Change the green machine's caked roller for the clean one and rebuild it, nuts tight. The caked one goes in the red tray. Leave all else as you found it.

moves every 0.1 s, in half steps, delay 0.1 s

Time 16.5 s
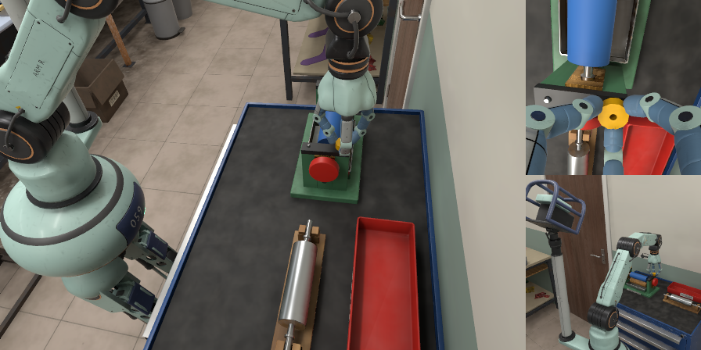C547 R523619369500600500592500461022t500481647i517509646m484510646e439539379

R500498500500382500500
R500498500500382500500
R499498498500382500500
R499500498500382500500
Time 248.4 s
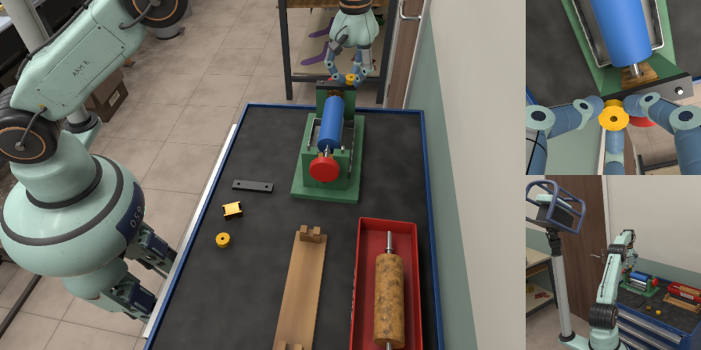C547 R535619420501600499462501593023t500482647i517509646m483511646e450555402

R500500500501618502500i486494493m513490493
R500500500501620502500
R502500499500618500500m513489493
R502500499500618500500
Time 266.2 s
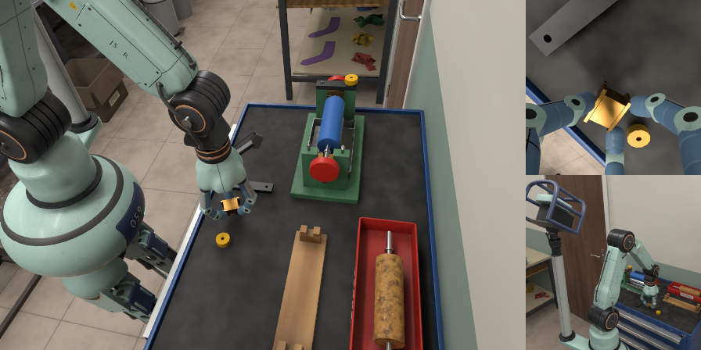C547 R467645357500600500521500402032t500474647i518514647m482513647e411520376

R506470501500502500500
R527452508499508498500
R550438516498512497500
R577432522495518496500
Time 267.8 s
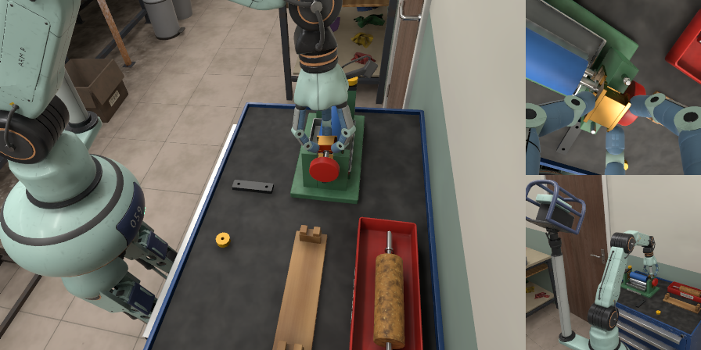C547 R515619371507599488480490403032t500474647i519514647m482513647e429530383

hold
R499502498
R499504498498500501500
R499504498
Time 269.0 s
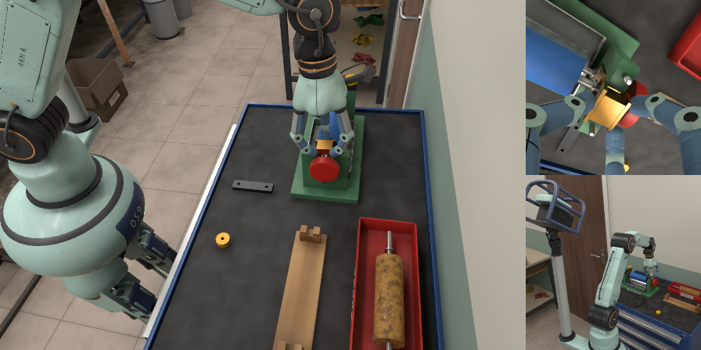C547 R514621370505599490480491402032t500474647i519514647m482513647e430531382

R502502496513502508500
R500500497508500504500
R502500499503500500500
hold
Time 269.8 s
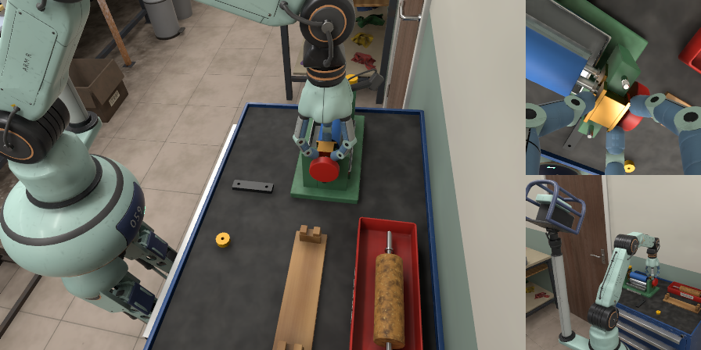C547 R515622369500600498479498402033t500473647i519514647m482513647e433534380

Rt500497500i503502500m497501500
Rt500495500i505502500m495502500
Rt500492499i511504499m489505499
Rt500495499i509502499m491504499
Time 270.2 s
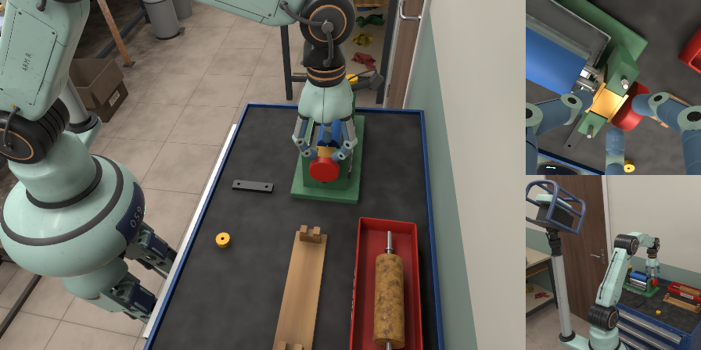C547 R515622369500600498479498402043t500468647i523516647m477515647e433534379

hold
Rm497500500
hold
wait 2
R500496500t500488500i511506500m489506500
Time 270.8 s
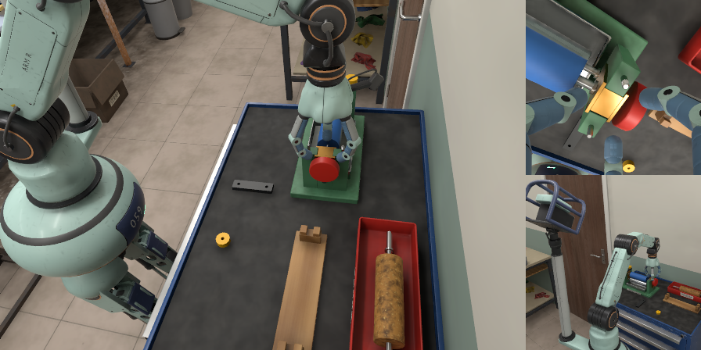C547 R515622369500600498479498402053t500466647i530518646m470517646e433534380

R500490500t500476500i521512500m479512500
R498478501500498500500t500471500i525514500m474515500
R496470501500492500500
R480472499501458502500
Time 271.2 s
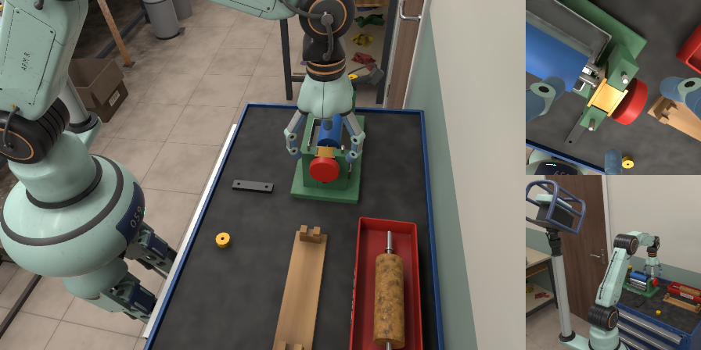C547 R515619369500600498480498402101t500440647i550529647m450529647e433533380

R464480498501420502500
R456494499501398502500i502501500
R450508501501390502500
R450514501501386502500
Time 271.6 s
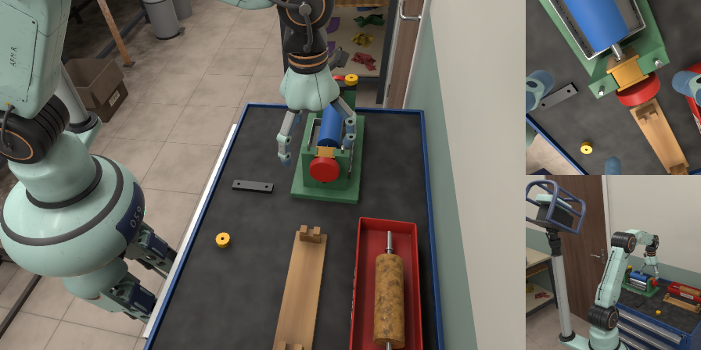C547 R507616369500600499540499409115t500435647i556532647m443533647e426528380

R451514500501386502500
R448514500500386503500
R448514500500386503500
R451514500501386502500
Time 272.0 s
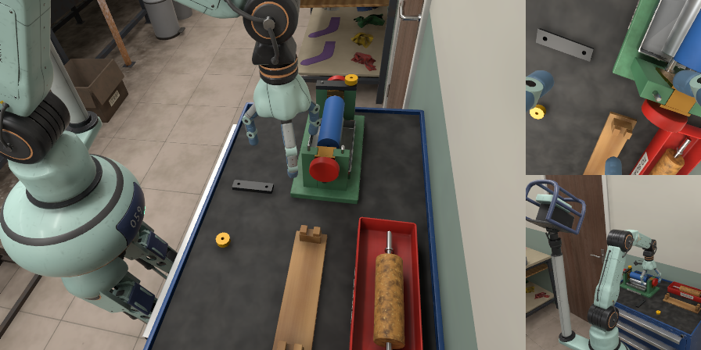C547 R494620369500600499598500482115t500435647i557533647m443533647e416522381

R451516500501386502500
R448522500501386502500
R450528501501388502500
R450544501501386502500
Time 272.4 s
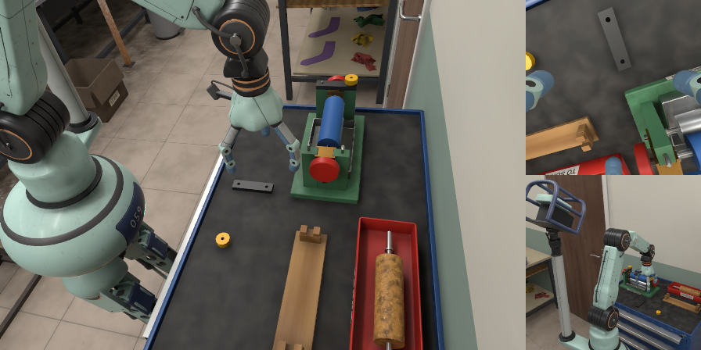C547 R483625369500600500578500563115t500435647i557533647m443533647e409519381

R453560499500392500500
R463580499500416500500
R478588501500448500500
R490574500500474500500
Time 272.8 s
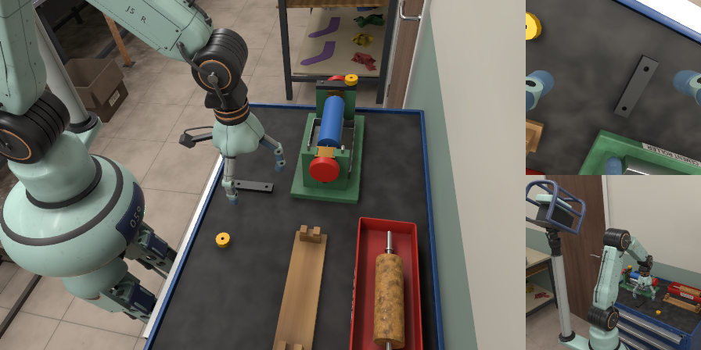C547 R475641370500600500526500596115t500435647i557533647m443533647e412520380

R497548500
R498520501
hold
R500500500
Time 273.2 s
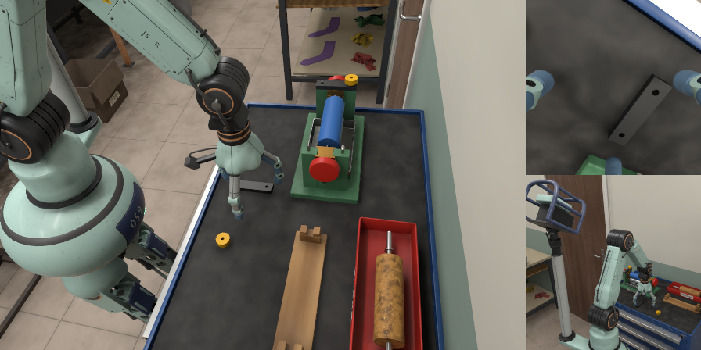C547 R474647370500600500523500597115t500435647i557533647m443533647e416522379

hold
R502502499
R500510500
R499520498
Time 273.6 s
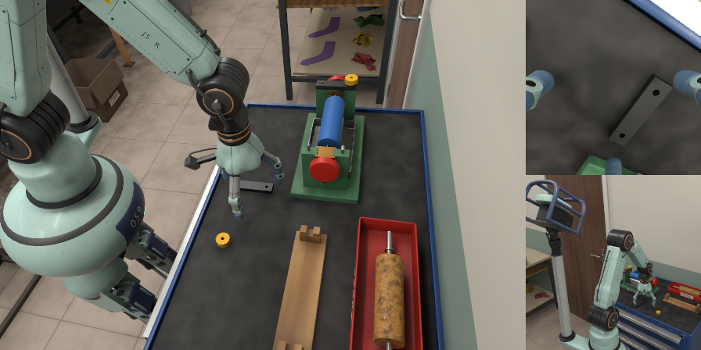C547 R475648369500600500523500597115t500435647i557533647m443533647e416522379

R499526498
R500524500
R500514500
hold
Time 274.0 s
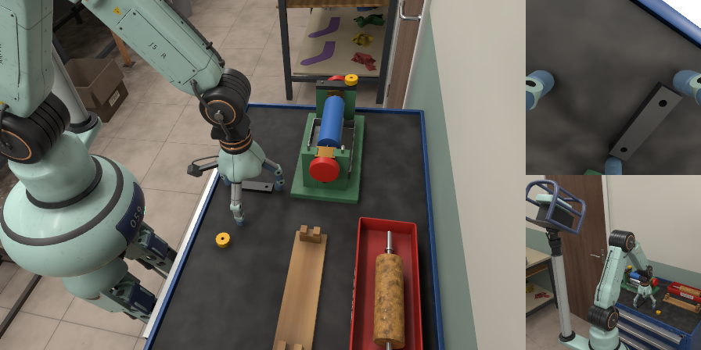C547 R475652369500600500523500597115t500435647i557533646m443533647e420524379

hold
R500500500
R500498500
hold
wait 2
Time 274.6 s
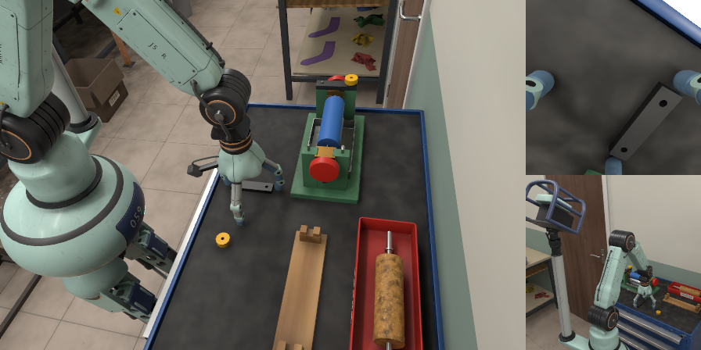C547 R474652369500600500523500597115t500435647i557533647m443533647e419524379

Ri490494500m510494500
hold
hold
Ri492496500m507497500
Ri488496500m510496500
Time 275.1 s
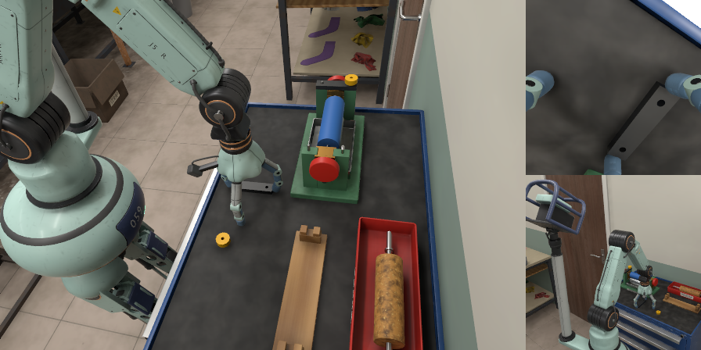C547 R474652369500600500523500597106t500435647i551528646m449528646e419524379

Ri485495499m514495500
Ri483496499m518495499
Ri481496499m520497499
Ri480498499m521499499
hold
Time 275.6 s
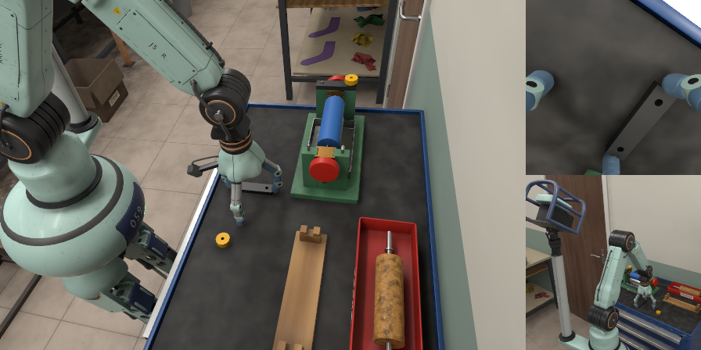C547 R474652369500600500523500597104t500434647i550526646m449527646e419524379

hold
R500488500
R500478500
R500474500
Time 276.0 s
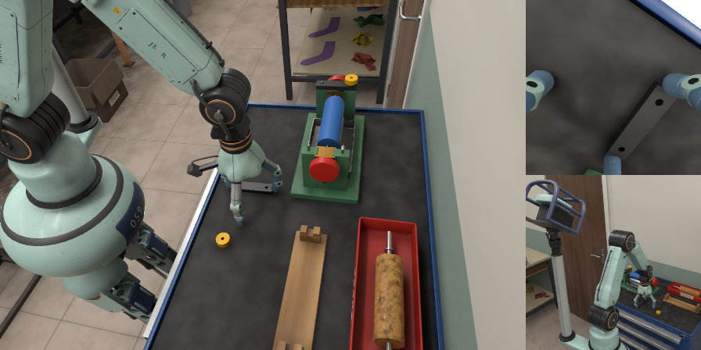C547 R474651369500600500523500597104t500434647i550527646m450528646e418523379

R500474500
R500484500
R500494500
hold
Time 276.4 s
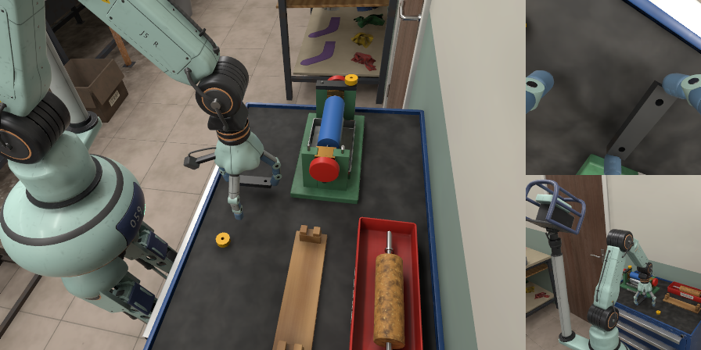C547 R474647369500600500523500597104t500434647i550527646m450528646e416522379

hold
R500486500
R500470500
R500444500
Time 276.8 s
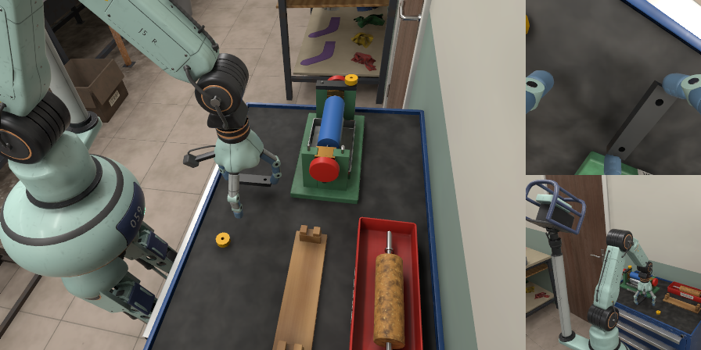C547 R474644369500600500523500597104t500434647i550527646m450528646e414521380

R503420500
R513400498
R529394496
R563414492500502500500
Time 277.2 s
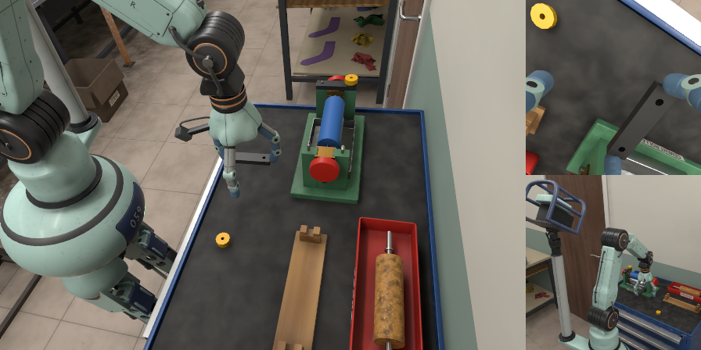C547 R477623369501600500523500597104t500434647i550527646m450528646e404517381

R594442488
R614470485502502499500
R617492486502502499500
R607500486502502499500
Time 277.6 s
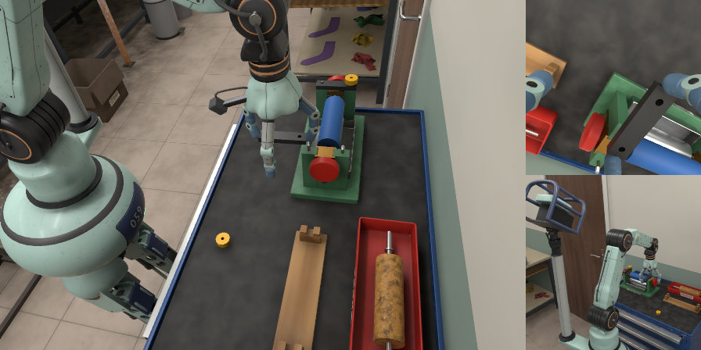C547 R500615366500600500524500597104t500434647i550527646m450528646e420524379

R588502489500502497500
R551510493
R520518498
R506512498
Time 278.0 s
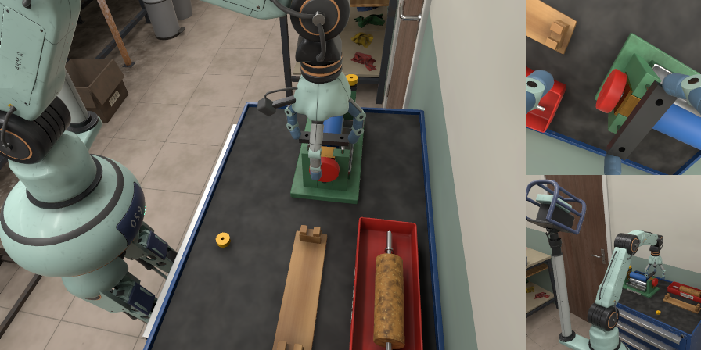C547 R513617364501600501525499597104t500434647i550527646m450528646e431532377

hold
R500500500
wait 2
R500500500502500499500
R500502500
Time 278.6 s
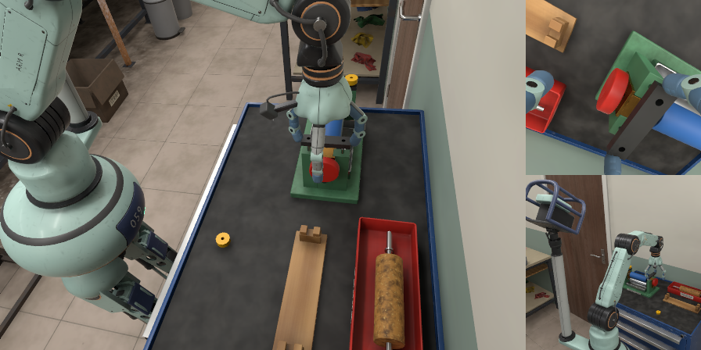C547 R514618364501600501525499597104t500434647i550527646m450528646e431532377

R498504501
R498504501
R500504500
R500506500
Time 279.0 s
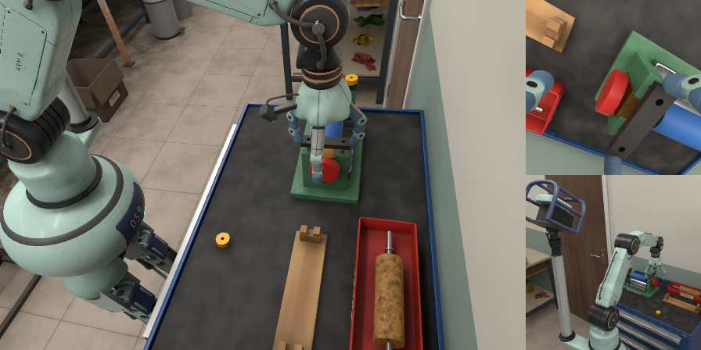C547 R513619365502600501525498597104t500434647i550527646m450528646e431532377

R500508500
R500508500
hold
hold
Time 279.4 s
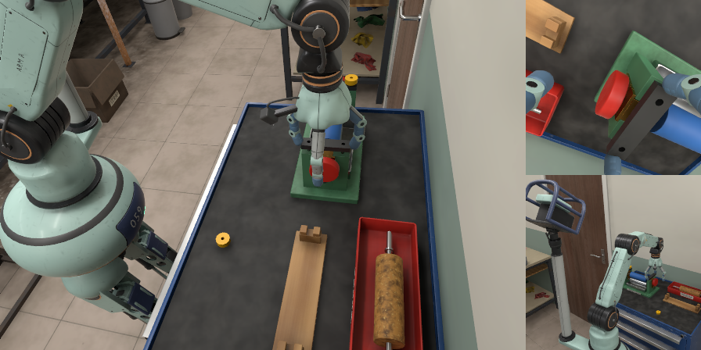C547 R514621365502600501525498597104t500434647i550527646m450528646e431532377

hold
R500504500
R500510500
R500512500
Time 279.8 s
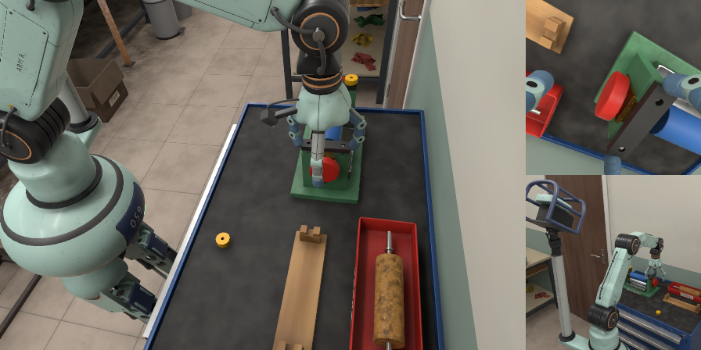C547 R514621364502600501525498597104t500434647i550527646m450528646e431532377

R500508500
R500506500
hold
hold
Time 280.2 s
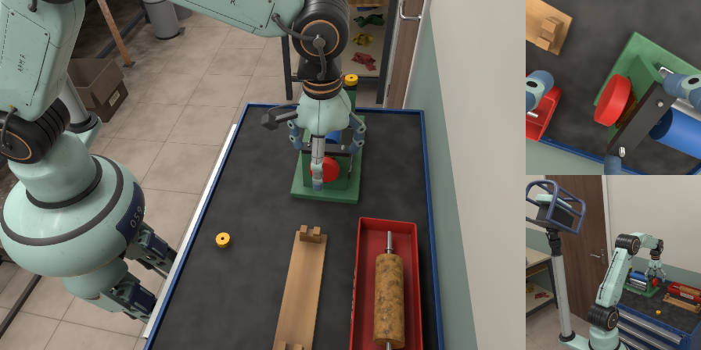C547 R514623364502600501525498597104t500434647i550527646m450528646e432533377

Ri497500500m503499500
Ri499500500m501500500
R500496500t500499500i501501500m499501500
R500492500t500496500i502502500m498502500
R498480501i503502500m497502500
R498472501t500498500
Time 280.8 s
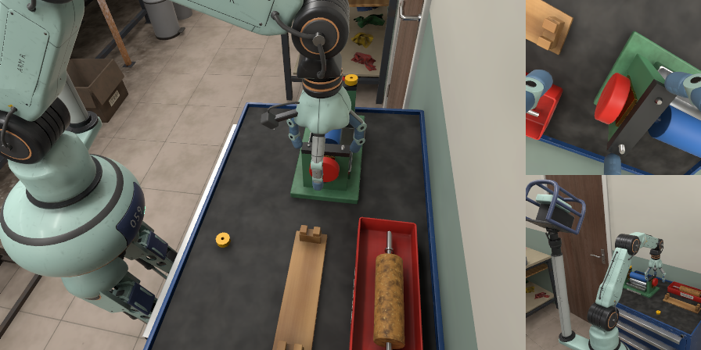C547 R513622364502600501525498597109t500432647i552528646m448529646e432533377

R500480500t500502500i503503500m497502500
Rt500504500m498502500
Ri501503500
hold
R497498500t500508500i494497500m506497500
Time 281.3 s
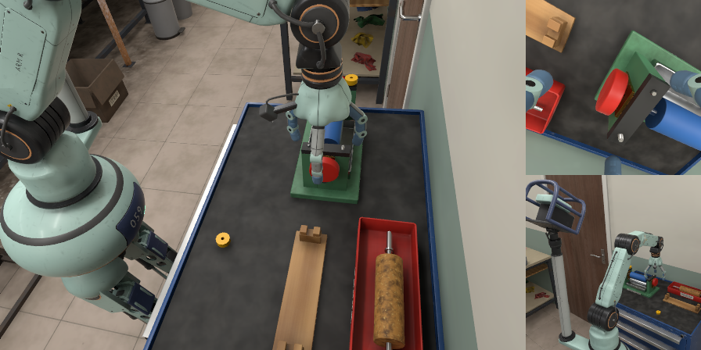C547 R513618365502600501525498597113t500435647i555531646m445532647e431532377

R493488497500498500500t500513500i489494500m511494500
R483482493500496500500i489494500m511494500
R455492481498492501500t500508500i489494500m511494500
R423510466498488501500t500504500i489494500m511494500
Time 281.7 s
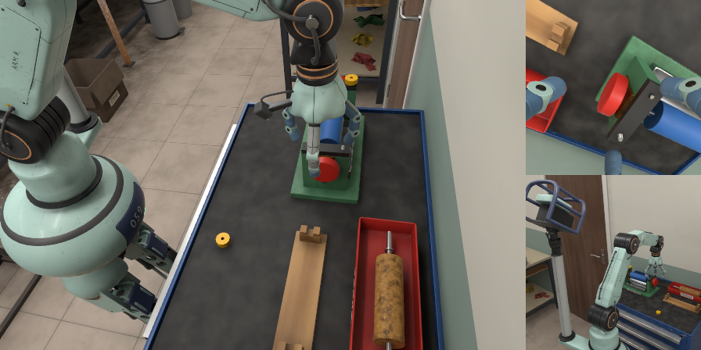C547 R510616363502600501523498597090t500447647i545526646m454526646e429530377

R398520457498484501500t500504500i489494500m511494500
R386524453498480501500t500505500i490494500m510494500
R381526449498480501500t500511500i490494500m510494500
R381530449500480503500t500512500i490494500m510494500
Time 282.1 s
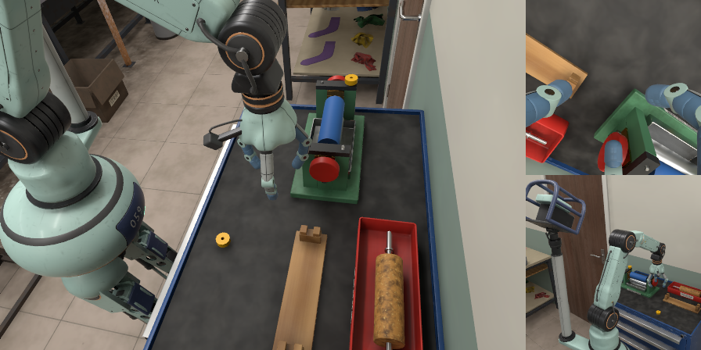C547 R488621354502600500510500599068t500452647i534519646m466520647e415522376

R393544456500482503500t500512500i496498500m504498500
R404564460500484503500t500512500i496498500m504498500
R430582471498488501500t500502499i497498499m503498499
R461586483498494501500t500504499i491495498m509495498
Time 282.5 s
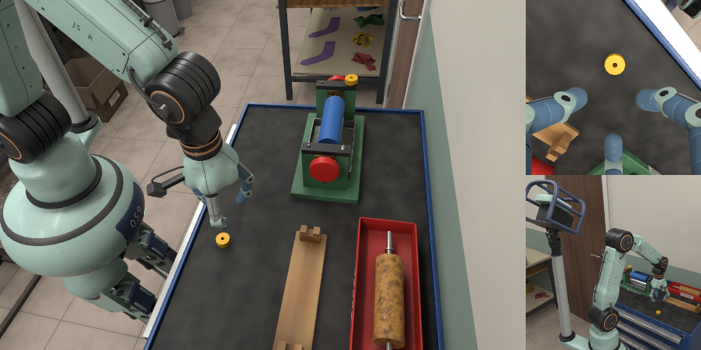C547 R464635344501600501496499600046t500468647i526515646m474515646e404517373

R485568493i499499500m501499500
R497542500498498501500t500507499i496498499m504497499
R498520501t500503500i502501501m498501501
Rt500500501i499499500m501499500
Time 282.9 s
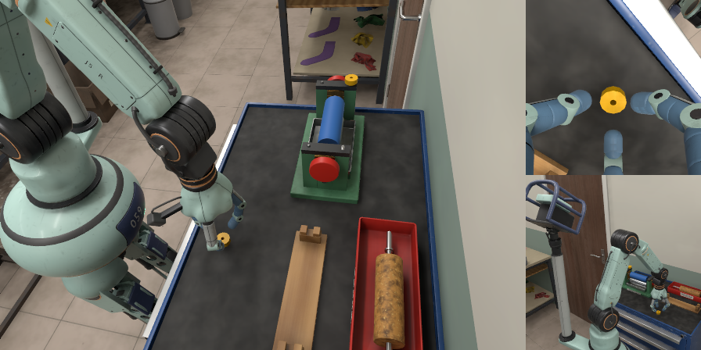C547 R462646343500600500495500600037t500472646i522513645m478513646e410520370

Rt500503499i494497498m506497498
Rt500501500i499499500m501500500
Rt500501500i503502501m497502501
hold
